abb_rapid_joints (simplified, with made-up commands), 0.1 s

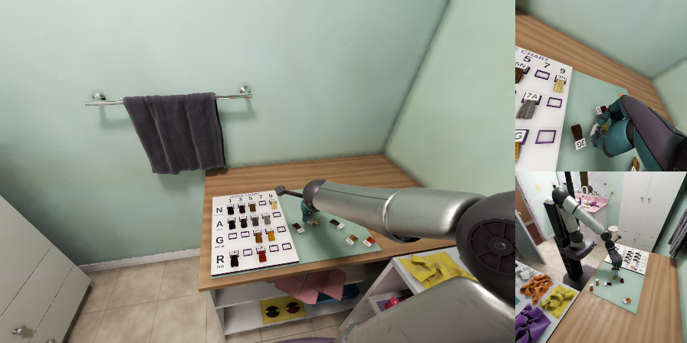R joints 66 16 68 120 -59 30 65, 488 -59 80, -1 1 -100, 93 -38 -2, 8, tips 15 31 124, 16 63 125, 7 43 65, -10 41 57, -21 40 52. Torso joints 520. Base. Camera 28 147 639, 79 -6 -61, -7 -100 0
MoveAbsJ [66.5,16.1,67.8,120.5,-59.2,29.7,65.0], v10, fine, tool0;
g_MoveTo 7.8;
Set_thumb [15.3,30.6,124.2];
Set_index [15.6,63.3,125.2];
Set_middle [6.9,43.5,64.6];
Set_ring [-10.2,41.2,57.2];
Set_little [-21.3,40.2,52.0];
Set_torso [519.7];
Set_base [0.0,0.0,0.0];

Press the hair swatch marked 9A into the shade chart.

MoveAbsJ [41.7,20.8,57.6,112.8,-66.1,53.7,97.8], v1000, fine, tool0;
g_MoveTo 0.0;
Set_thumb [17.0,46.2,119.7];
Set_index [17.8,48.3,120.4];
Set_middle [6.9,44.0,63.7];
Set_ring [-10.2,41.7,56.6];
Set_little [-20.9,40.2,52.0];
Set_base [-0.1,0.0,0.0];
